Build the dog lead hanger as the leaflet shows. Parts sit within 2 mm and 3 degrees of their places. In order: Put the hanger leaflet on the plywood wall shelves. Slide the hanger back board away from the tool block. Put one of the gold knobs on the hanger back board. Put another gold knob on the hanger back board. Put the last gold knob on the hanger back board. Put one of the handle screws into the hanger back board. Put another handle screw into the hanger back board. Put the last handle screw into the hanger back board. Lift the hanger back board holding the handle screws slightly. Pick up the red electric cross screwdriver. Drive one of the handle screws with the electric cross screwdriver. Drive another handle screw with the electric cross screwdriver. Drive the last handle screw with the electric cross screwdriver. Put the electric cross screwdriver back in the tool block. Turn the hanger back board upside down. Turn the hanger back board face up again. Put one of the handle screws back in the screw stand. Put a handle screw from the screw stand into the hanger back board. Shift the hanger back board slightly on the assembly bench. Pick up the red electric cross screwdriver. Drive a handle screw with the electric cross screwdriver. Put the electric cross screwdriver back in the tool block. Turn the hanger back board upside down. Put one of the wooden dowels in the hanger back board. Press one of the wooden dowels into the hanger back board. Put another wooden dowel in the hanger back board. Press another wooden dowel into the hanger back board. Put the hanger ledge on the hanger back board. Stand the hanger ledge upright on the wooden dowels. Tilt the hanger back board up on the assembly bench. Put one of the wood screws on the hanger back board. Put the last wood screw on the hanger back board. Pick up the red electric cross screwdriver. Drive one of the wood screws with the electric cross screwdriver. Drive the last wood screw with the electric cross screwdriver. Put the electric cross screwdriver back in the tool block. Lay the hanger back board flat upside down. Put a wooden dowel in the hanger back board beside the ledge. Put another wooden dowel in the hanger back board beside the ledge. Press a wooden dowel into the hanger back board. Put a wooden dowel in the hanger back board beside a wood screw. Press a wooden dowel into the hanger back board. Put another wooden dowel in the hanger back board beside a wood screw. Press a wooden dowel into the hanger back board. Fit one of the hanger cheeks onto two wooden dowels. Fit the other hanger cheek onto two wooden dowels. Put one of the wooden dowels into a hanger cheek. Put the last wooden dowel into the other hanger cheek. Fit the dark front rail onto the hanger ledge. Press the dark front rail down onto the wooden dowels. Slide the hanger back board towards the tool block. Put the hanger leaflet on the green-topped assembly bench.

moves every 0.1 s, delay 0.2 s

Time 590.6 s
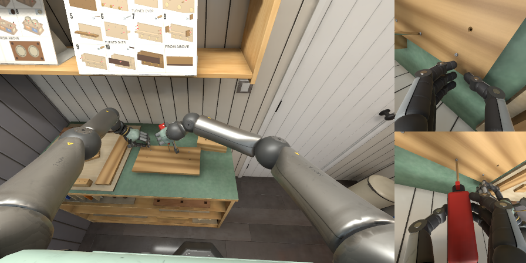C547 R458646377463575554416498446035t500472644i523525646m500525646r477525646e555588308 L418677387548587511415549482012t500516644i523485646m500486646r477486646e414582312 E502547

R502488499 L501497494t500508503
R503482500 L501496492t500508503e489495497
R507483500500503500500 L501495491e484494495
R512487501500505500500 L500494491e484495495
R519490504499507500500 L500493492e487496496
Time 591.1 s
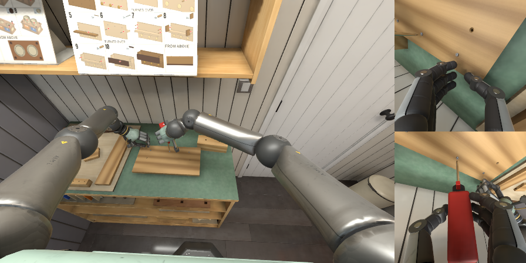C547 R459642376464576554415498447035t500472644i523525646m500525646r477525646e556587307 L418676385548587510415549481014t500517645i523485646m500486646r477486646e411580310 E502547

R528491509499510499500 L501490494t500507502e488494496
R537490512499514499500 L501485494503503500500t500504501e481493492
R543487512499516500500 L500480493506506500500t500498499
R546487512499517500500 L497479490510509500500t500495498
R546489512499518500500 L496481489512512500500t500494498
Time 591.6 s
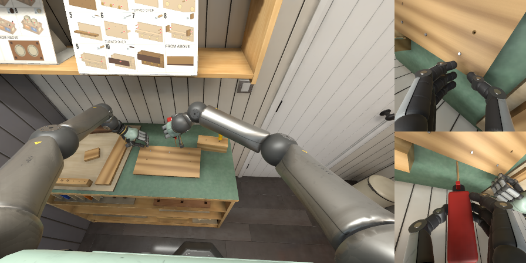C547 R469637379472577557409498459035t500472644i523525646m500525646r477525646e561586307 L418673383548587510415549482019t500522647i523485646m500486646r477486646e400576307 E502547

R546493513500518499500 L495483490512513500500
R545496514500517499500e509497501 L497485492511511500500
R546498514501517500500e510497500 L498489494509508500500
R545497514502517500500e511499499 L499493494506506500500
R543498511502515500500e511498499 L500495496
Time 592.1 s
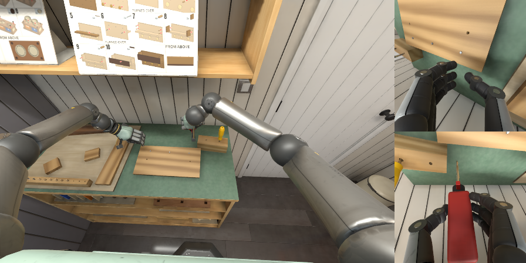C547 R496633387494578562400498493035t500472644i523525646m500525646r477525646e568586307 L415662380550584518414549510014t500517645i523485646m500486646r477486646e383572296 E502547

R536500507501511500500e511501498
R522506503e508502498
R509512500500502500500
R501508498
hold
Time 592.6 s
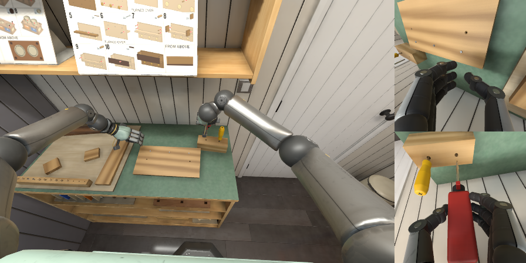C547 R516634393508577564401497515035t500472644i523525646m500525646r477525646e574586306 L415661378551583520414549518014t500517645i523485646m500486646r477486646e379571293 E502547

hold
hold
hold
hold
hold
